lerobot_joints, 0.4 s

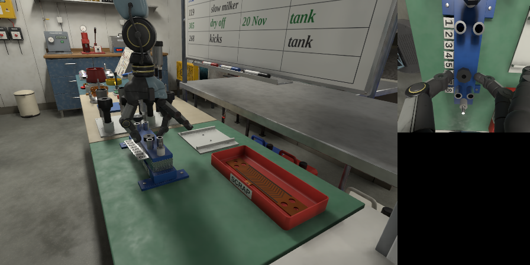R joints -4 60 -7 109 30 13 -21, 642 -26 104, 0 0 -100, 99 -15 0, 47, tips 0 -36 176, 30 124 157, 0 34 178, -30 124 157. Torso joints 748. Base. Camera 386 -614 380, 56 73 -40, 80 -60 1
{"j1.pos": -3.6, "j2.pos": 59.8, "j3.pos": -7.2, "j4.pos": 109.5, "j5.pos": 30.4, "j6.pos": 12.6, "j7.pos": -21.5, "grip.pos": 31, "thumb_x.pos": 0.0, "thumb_y.pos": -36.1, "thumb_z.pos": 175.9, "index_x.pos": 30.3, "index_y.pos": 124.5, "index_z.pos": 157.2, "middle_x.pos": 0.0, "middle_y.pos": 34.1, "middle_z.pos": 177.9, "ring_x.pos": -30.3, "ring_y.pos": 124.3, "ring_z.pos": 157.2, "t1.pos": 748.4, "forward.pos": 0.0, "left.pos": 0.0, "turn_left.pos": 0.0}

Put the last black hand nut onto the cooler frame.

{"j1.pos": -3.5, "j2.pos": 59.8, "j3.pos": -7.2, "j4.pos": 109.5, "j5.pos": 30.4, "j6.pos": 12.6, "j7.pos": -21.5, "grip.pos": 16, "thumb_x.pos": 0.0, "thumb_y.pos": -23.4, "thumb_z.pos": 175.9, "index_x.pos": 30.3, "index_y.pos": 124.6, "index_z.pos": 157.5, "middle_x.pos": 0.0, "middle_y.pos": 22.7, "middle_z.pos": 177.9, "ring_x.pos": -30.3, "ring_y.pos": 123.5, "ring_z.pos": 157.5, "t1.pos": 748.4, "forward.pos": 0.0, "left.pos": 0.0, "turn_left.pos": 0.0}
